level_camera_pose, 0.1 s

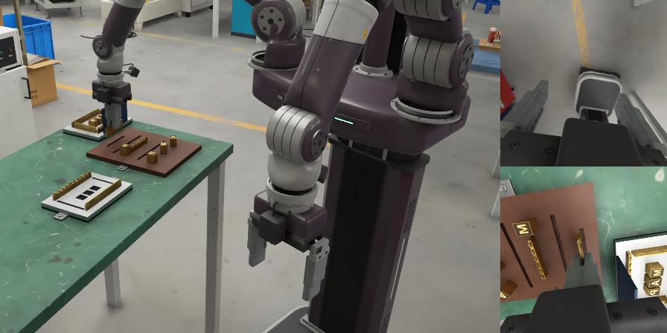R -351 589 1352, -1 100 1, -93 -1 36, 4. L 76 492 610, 0 100 0, -73 0 69, 94. Base. Camera 1459, 2 46 89, 100 -5 0
R412647588499600501407499536004 L519623403500600500427500569094 B500500500

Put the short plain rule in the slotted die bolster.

R413642581500600501402500519000
